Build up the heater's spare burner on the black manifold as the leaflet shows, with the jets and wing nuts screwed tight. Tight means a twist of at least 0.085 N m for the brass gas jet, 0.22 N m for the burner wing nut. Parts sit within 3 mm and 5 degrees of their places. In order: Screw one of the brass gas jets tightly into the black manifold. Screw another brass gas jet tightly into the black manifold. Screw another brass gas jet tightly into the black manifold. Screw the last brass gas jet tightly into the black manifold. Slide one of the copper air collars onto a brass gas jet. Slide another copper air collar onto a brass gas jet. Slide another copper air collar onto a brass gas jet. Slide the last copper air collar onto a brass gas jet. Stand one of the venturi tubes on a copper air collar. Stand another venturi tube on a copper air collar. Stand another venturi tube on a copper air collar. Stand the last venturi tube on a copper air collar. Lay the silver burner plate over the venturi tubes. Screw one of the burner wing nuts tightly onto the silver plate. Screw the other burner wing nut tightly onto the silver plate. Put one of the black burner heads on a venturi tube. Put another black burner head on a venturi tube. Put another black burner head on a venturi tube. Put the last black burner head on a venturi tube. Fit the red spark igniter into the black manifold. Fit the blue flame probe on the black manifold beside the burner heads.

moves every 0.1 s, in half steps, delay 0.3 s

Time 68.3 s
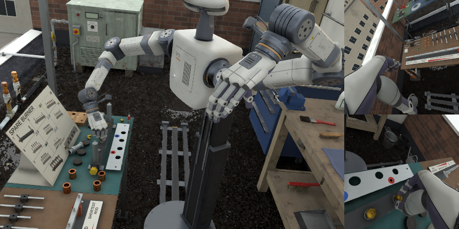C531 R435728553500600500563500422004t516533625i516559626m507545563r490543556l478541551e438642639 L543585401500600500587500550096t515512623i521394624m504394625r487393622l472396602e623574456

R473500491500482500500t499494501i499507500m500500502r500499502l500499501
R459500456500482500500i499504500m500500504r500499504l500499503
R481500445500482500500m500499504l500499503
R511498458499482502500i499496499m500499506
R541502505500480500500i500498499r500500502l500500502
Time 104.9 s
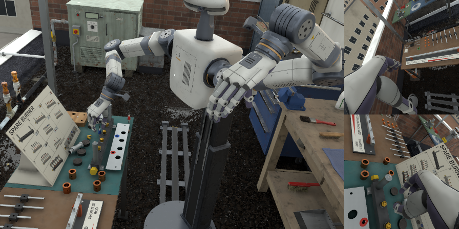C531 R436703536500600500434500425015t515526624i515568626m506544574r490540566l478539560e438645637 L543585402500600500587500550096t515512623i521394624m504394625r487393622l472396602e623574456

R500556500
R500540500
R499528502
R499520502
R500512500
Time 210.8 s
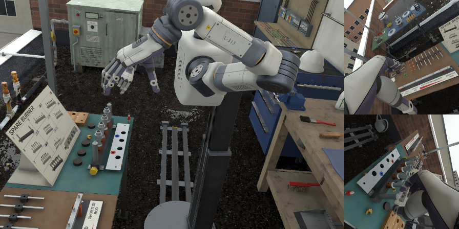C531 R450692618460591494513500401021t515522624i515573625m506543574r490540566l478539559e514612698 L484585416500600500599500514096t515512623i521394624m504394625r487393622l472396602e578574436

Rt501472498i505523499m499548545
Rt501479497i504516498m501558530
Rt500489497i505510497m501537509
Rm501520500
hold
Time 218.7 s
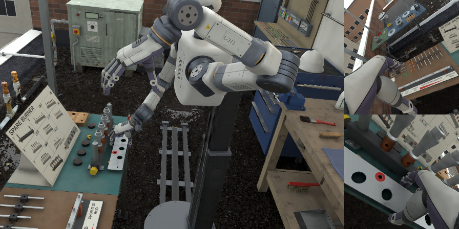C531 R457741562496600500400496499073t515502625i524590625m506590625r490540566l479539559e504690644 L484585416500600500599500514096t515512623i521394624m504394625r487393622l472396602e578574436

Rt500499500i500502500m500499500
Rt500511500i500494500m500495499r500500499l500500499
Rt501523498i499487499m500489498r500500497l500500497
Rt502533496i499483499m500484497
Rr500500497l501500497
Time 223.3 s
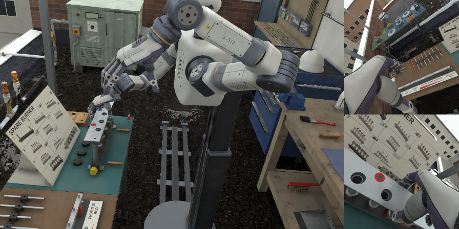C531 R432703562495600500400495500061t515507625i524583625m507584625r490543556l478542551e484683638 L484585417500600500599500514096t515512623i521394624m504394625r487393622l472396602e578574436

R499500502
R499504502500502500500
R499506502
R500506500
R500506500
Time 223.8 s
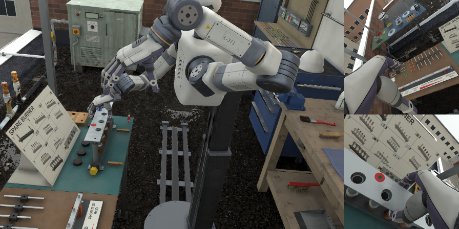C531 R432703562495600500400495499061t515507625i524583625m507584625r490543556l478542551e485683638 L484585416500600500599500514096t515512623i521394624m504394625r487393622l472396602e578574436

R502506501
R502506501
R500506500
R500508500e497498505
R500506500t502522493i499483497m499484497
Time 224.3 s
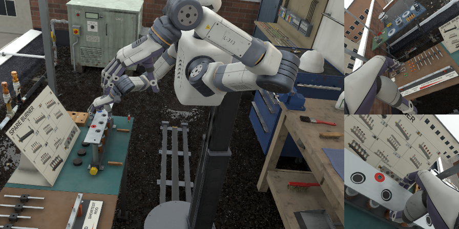C531 R432705563495600500400495500061t515507625i524583625m507584625r490543556l478542551e485684638 L484585416500600500599500514096t515512623i521394624m504394625r487393622l472396602e578574436

R500510500t501514495i499486497m500487498
R500510500t498488505i501502502m500503504r500497510l501497509
Rt497486507i502504503m501503504
Rt498489506i502503503m500501504r500498508
Rt499500502i501497501m500497501
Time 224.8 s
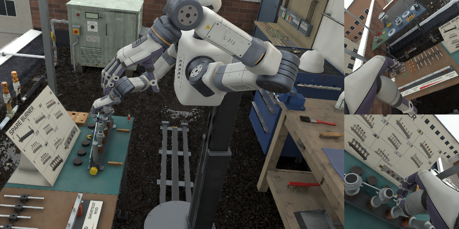C531 R432708563495600500400495500000t517546617i522558622m506558621r490543556l478542551e485684639 L484585416500600500599500514096t515512623i521394624m504394625r487393622l472396602e578574436

Rt500505500i500495500m500495500
Rt500507500i500494500m500494500
Rt500506500i500494500
Rt500505500i500494500m500495500
Rt500505500i500494500m500494500
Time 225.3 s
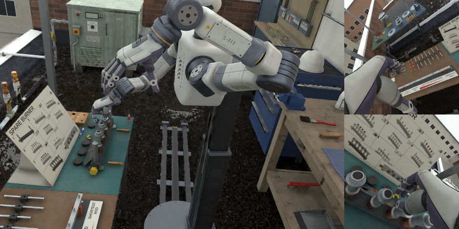C531 R432708563495600500400495500009t515536625i524560626m506559625r490540566l479539560e486684639 L484585416500600500599500514096t515512623i521394624m504394625r487393622l472396602e578574436

Rt501509497i499495498m500495498
Rt502521492i497490496m499491495r500500497l500500498
Rt503529486i496486493m499487492l501500497
Rt502519492i498491496m499492496r500500497
Rt502508497i499495498m502496498r500500497l501501497
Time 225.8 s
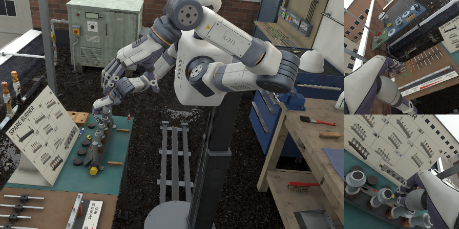C531 R432708563495600500400495500000t515544624i524552625m506552625r490540566l479539560e486684639 L484585416500600500599500514096t515512623i521394624m504394625r487393622l472396602e578574436

Rt500497501i499499500m503503502r500500497
Rt499497500r500500497l500500498
Ri499497499m500502501r500501498l500501498
hold
Rt499499500i500498499m499502501r500501500l500501500
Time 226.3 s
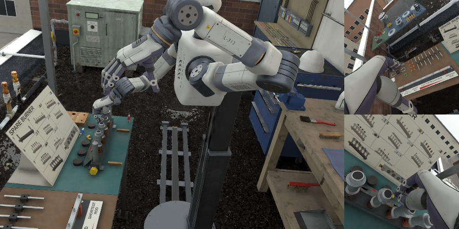C531 R432708563495600500400495500000t516548623i525554626m506549624r490540561l479540555e486684639 L484585416500600500599500514096t515512623i521394624m504394625r487393622l472396602e578574436

Rl500500501
hold
Rt500499500r499500501
hold
Rt500498500m500503501
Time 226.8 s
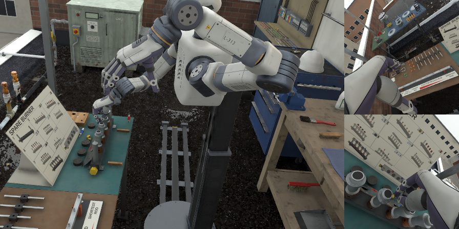C531 R432708563495600500400495500000t516547622i525553626m505550624r490541560l479540554e486684639 L484585416500600500599500514096t515512623i521394624m504394625r487393622l472396602e578574436

hold
hold
Rt500499500m500502501
hold
hold
R500488500
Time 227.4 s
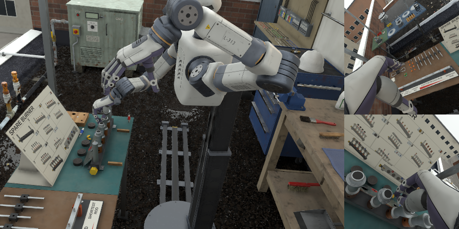C531 R432708563495600500400495500000t516546622i525553625m505552625r490541560l479540555e486684639 L484585416500600500599500514096t515512623i521394624m504394625r487393622l472396602e578574436

R500466500
R500454500
R500454500
R501468498m501500500
hold
R500498500
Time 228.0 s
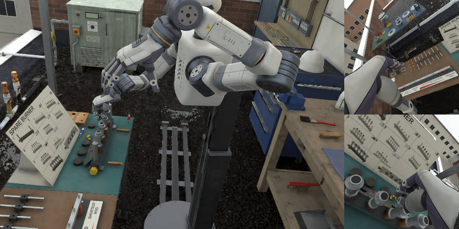C531 R432702563494600500400494500000t515545622i525552625m505552625r490541560l479540555e484683638 L484585416500600500599500514096t515512623i521394624m504394625r487393622l472396602e578574436

hold
Rt500501500
Rt500499501i500502501m499499499
R500500500t499485504i501515504m499493491
Rt500469505i499531504m499487473r500500502l500500501
Rt498452501i493544498m500492459r500500503l500500502
Rt501461498i492534496m501501463r500501504
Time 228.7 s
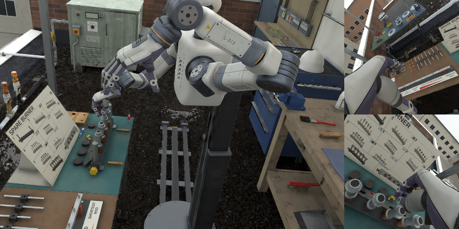C531 R432698563495600500400495500000t516545622i525553626m505552625r490541560l479540555e482683637 L484585416500600500599500514096t515512623i521394624m504394625r487393622l472396602e578574436

Rt501475496i495522495r500500502l500500502
Rt501486497i496511496m501502493r500500502
Ri497505498m500500497l500500502
hold
Rm500500499r500499501
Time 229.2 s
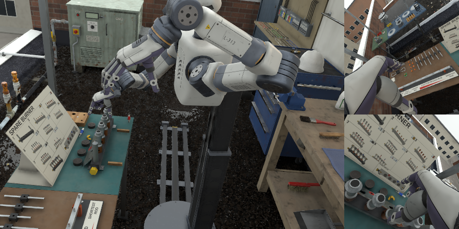C531 R432698563495600500400495500062t516495625i519601626m506543577r490541564l478540557e482682637 L484585416500600500599500514096t515512623i521394624m504394625r487393622l472396602e578574436

Rt499501500l501499501
R499500502498496499500t499512502i499482502
R495498504497488498500t499513502
R492496507494478499500t500515501i500486501
R489496507492470498500t500511500i500490500
R488496509492466498500t500509500i500497500
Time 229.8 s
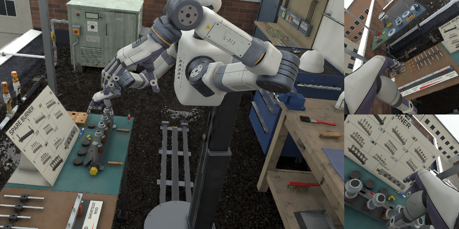C531 R432698563495600499400495499066t515491624i515601625m506543574r490540566l479539559e482682637 L484585416500600500599500514096t515512623i521394624m504394625r487393622l472396602e578574436

R488496509490464497500t500504500i500497500e496472551
R487496506491464495500t500503500i500498500
R487498506491464495500t500502500
R485500505491464495500t500503500
R485500505490464494500
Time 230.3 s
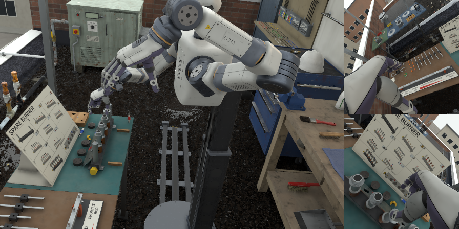C531 R429697564498600492404496473040t515509625i515584626m506543574r490540566l479539559e482678648 L484585416500600500599500514096t515512623i521394624m504394625r487393622l472396602e578574436

R486500504490464494500t501505499i501493499m500500499
R488500505491464495500t500501500i500499500m501500500
R488502505492464493500t500508499i500492499m500500499r500500499l500500499
R485504505492464493500t500498500i500503500m500500501r501500500l500499500
R484508504493464492500t500498500r500500501
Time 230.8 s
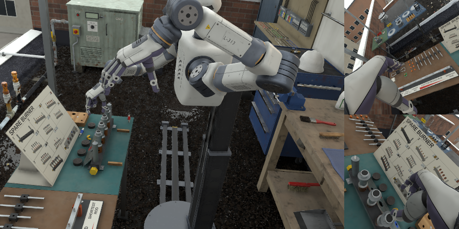C531 R426697565507599485418497443034t515512625i515580626m506543574r490540566l479539559e481671657 L484585416500600500599500514096t515512623i521394624m504394625r487393622l472396602e578574436

R485516503494464490500i500505500r500500501l500500501
R485524503494464490500
R486534504494464490500
R489542503496464491500
R490548501497464489500
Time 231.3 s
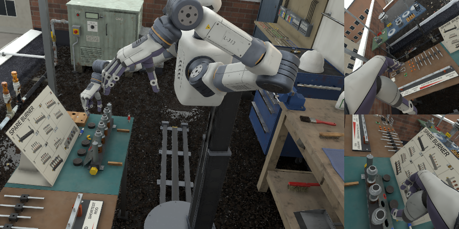C531 R423699566520597483440498420034t515513624i515580625m506543575r490540566l478539560e477666658 L484585416500600500599500514096t515512623i521394624m504394625r487393622l472396602e578574436

R492554502499464490500
R492558502498464492500
R495558501498464492500
R496558500501464491500
R496552500501468494500
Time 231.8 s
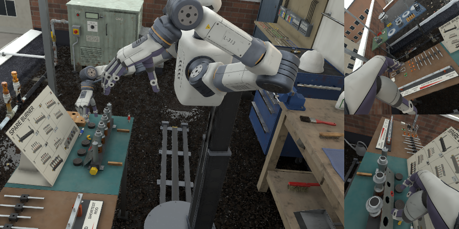C531 R420710567533594489469500405034t515513624i515581625m506543575r490540566l478539560e471667650 L484585416500600500599500514096t515512623i521394624m504394625r487393622l472396602e578574436

R497542501500476496500
R503538502501484498500
R513540501501492498500
R513532501
R509516501
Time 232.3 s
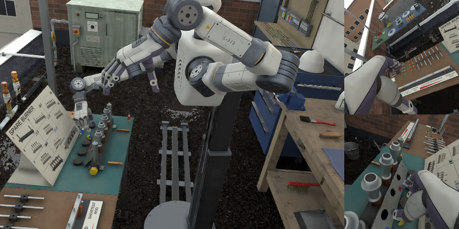C531 R419724568542591499498500400034t515513624i515581625m506543575r490540566l478539560e464668635 L484585416500600500599500514096t515512623i521394624m504394625r487393622l472396602e578574436

R502504501
hold
hold
R504508500
R510514499
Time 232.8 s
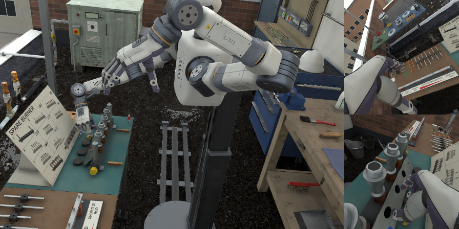C531 R422730568543590500501500400034t515513624i515581625m506543575r490540566l478539560e465669633 L484585416500600500599500514096t515512623i521394624m504394625r487393622l472396602e578574436

R514522499
R514524499499500497500
R514524499
R510520499
R506516501
R504512500
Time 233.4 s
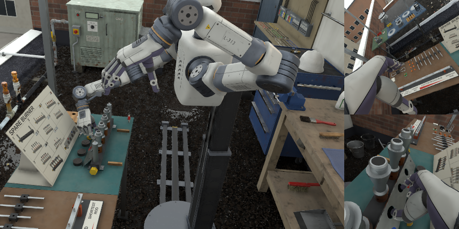C531 R424734568543590500501500400034t515513624i515581625m506543575r490540566l478539560e467671632 L484585416500600500599500514096t515512623i521394624m504394625r487393622l472396602e578574436

hold
hold
hold
Rt500513500i500488500
hold
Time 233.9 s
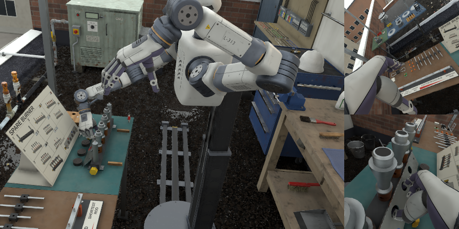C531 R426738568544590500501500400034t515513624i515581625m506543575r490540566l478539560e468673632 L484585416500600500599500514096t515512623i521394624m504394625r487393622l472396602e578574436

Rt500511500i500489500
Rt501507499i501493499m500500499r500500499l501500499
Rt502518495i502482495m500500497r500500497l501500497
Rt503529490i504471490
Rm500500497r500500497l501500497
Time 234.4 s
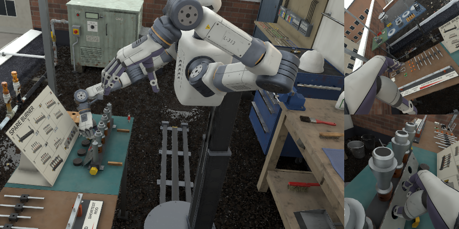C531 R426738568544590500501500400023t515521625i515573626m506543575r490540566l478539560e468673632 L484585416500600500599500514096t515512623i521394624m504394625r487393622l472396602e578574436

Rt502522493i503480494m500500497r500500497l501500497
Rt500510498i500493499m500500497r500500497
Rt499503501i499498501m500500497r500500497l500500498
Rt500507499i500494499m500500497r500500497l500500498
Rt501504500i500497500m500500497l500500498
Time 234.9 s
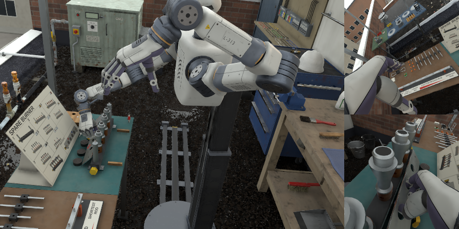C531 R426738568544590500501500400005t516533621i517561622m506543570r490540562l479539555e468673632 L484585416500600500599500514096t515512623i521394624m504394625r487393622l472396602e578574436

Rt501502500i500499500m500500497r500501497l500501498
Rt501500500i500501500m500500497
Rt501499500i500501500m500501498r500502499l500501500
Rt500498500i500501500m500501500l500501501
Rt500503500i500496500m500501502r499501501
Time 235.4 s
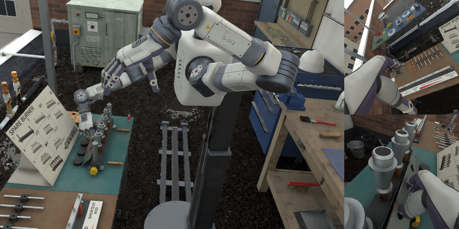C531 R426738568544590500501500400010t515529623i516565624m506543565r490540558l479540552e468673632 L484585416500600500599500514096t515512623i521394624m504394625r487393622l472396602e578574436

Rt500505499i500494499
Rt500506499m501500500
Rm500500499r500501499l500500499
R500496500t500504500i500497500r500501500
R500490500t501503500m500500501r500500501l501500500
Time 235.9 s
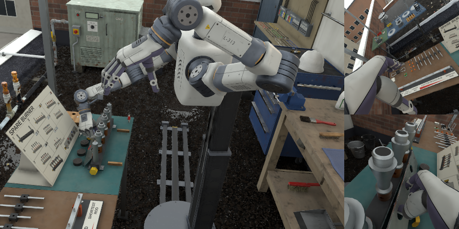C531 R426738568544590500501500400012t515528624i515566625m506545565r490542558l478541553e468673632 L484585416500600500599500514096t515512623i521394624m504394625r487393622l472396602e578574436

R497480501i501498500l501500501e496490511
R497474501t501503499m500500502r500499502l501500502
R495466501t500503499m500500502
R494460499
R489458498t500502500m500499502l500499501
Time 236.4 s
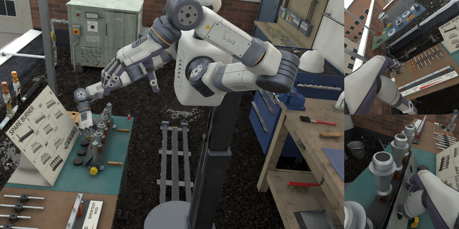C531 R426735568544590500501500400013t515527624i515567625m507544566r490542559l479541553e468672633 L484585416500600500599500514096t515512623i521394624m504394625r487393622l472396602e578574436

R491460499
R491464499t500503500
R493472500
R496482500t500502500i500498500r500500501
Ri500499500l501500501
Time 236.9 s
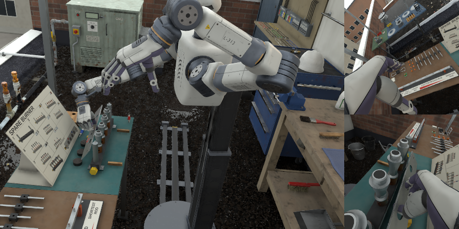C531 R424726568544590500501500400013t515527624i516566625m507543568r490541560l478540555e466669635 L484585416500600500599500514096t515512623i521394624m504394625r487393622l472396602e578574436

Rt500501500m499500502r500500502
Ri500499500l500500502
R500498500t500501500m500500502r500499502l500500502
R500490500501500503500t501507498i501493498m500500502
R500472500500500507500t502516495i502484495m500501500r500500499l501500499
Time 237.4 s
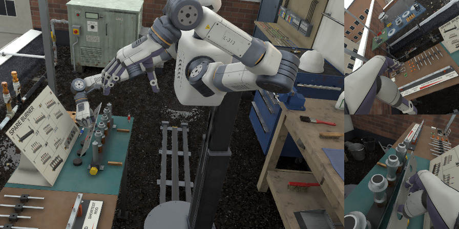C531 R423723568544590500501500400014t515526625i515567625m506543569r490541562l479540556e465668636 L484585416500600500599500514096t515512623i521394624m504394625r487393622l472396602e578574436

R499454497499500513500t502524492i503476492m500500497r500500497l501501498
R499436497499500518500t503527490i504474490
R501426498500500521500i504474490m500500497r500500497l500500498
R502420497500500521500t502524491m500500497l500500498e498474540
R509424496500500523500m500500497r500501497l500500498
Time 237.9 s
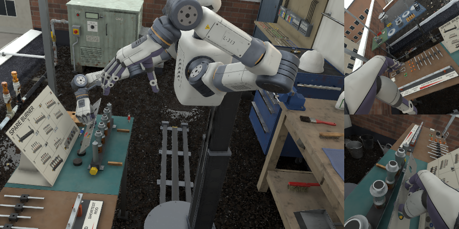C531 R423716567538593500501500400007t516531623i515563624m506543569r490541561l479540556e466667639 L484585416500600500599500514096t515512623i521394624m504394625r487393622l472396602e578574436

R521434496499500525500t505522492m500500497l500501498
R533450496499500525500t509521492i492476489m500501498r500501498l500501498
R542462494499500525500
R550472494499500525500t511522492m500501499r500501499l500501499
R555478492499500525500t507523492i501476491m500501499
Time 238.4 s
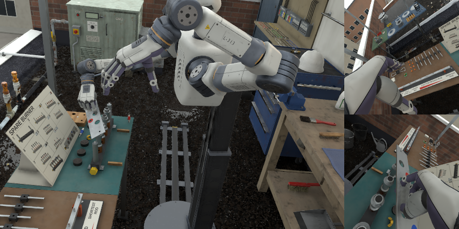C531 R425698567517599500501500400003t512534622i528561624m506543564r490541557l478541553e466662649 L484585416500600500599500514096t515512623i521394624m504394625r487393622l472396602e578574436

R562490492499500525500
R570504494499500525500t500524491r499501499
R575520494499500522500i498475489
R576530493500500521500
R568542493500500516500t505523492
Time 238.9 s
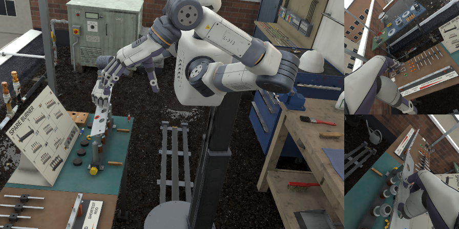C531 R438693565494600500501500400006t520532622i523562624m506545563r490542556l478542551e473662659 L484585416500600500599500514096t515512623i521394624m504394625r487393622l472396602e578574436

R559554494499498513500i503477491
R543564497499498509500
R531574499500500507500t500524492
R518578501
R513580501
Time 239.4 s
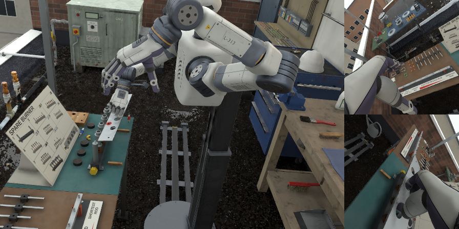C531 R455704563478598500501500400006t521532622i516562623m506545563r490543556l478542551e484667665 L484585416500600500599500514096t515512623i521394624m504394625r487393622l472396602e578574436

R509576501t499524491
R504568500
R503554499
R503542499
R500526500
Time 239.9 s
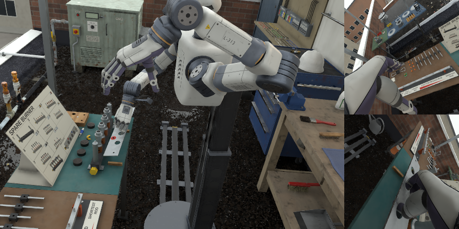C531 R459724563476597500501500400006t520532622i516562623m506545563r490543556l478542551e493673665 L484585416500600500599500514096t515512623i521394624m504394625r487393622l472396602e578574436

hold
R500500500t500523492
hold
hold
R502506501497498501500
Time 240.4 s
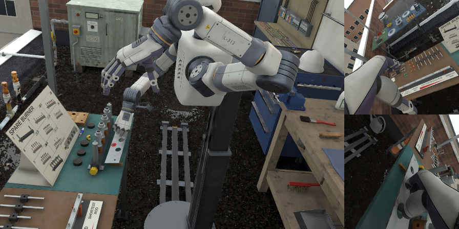C531 R459732563476597500501500400006t519532622i516562623m506545563r490543556l478542551e496676664 L484585416500600500599500514096t515512623i521394624m504394625r487393622l472396602e578574436

R503514499493496500500
R503520499491496499500
R503522499491496499500
R503524499493496500500
R501524498
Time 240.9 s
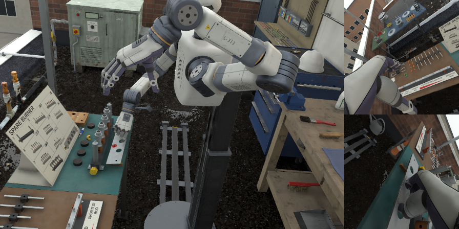C531 R459734563476597496503497400006t518532622i516562623m506545563r490543556l478542551e496675664 L484585416500600500599500514096t515512623i521394624m504394625r487393622l472396602e578574436

R501522498498498499500t500523492i504476491
R501518498
R500512500
R500508500
R499504502
